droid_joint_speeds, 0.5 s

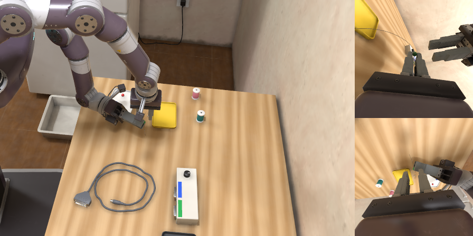R joints -8 48 34 68 25 30 -100, 504 -79 919, 1 22 -98, -100 6 1, 26. L joints -29 80 69 23 -4 -81 -119, 490 -67 863, 84 -54 -3, -25 -43 87, 11. Torso joints 838. Camera 444 -1067 1974, 12 67 -73, 99 -7 9

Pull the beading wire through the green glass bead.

[0.27, 0.22, 0.12, -0.28, 0.44, 0.18, -0.84, 0.71, 0.00, 0.00, 0.00, 0.00, 0.00, 0.00, 0.00, 1.00, 0.000]
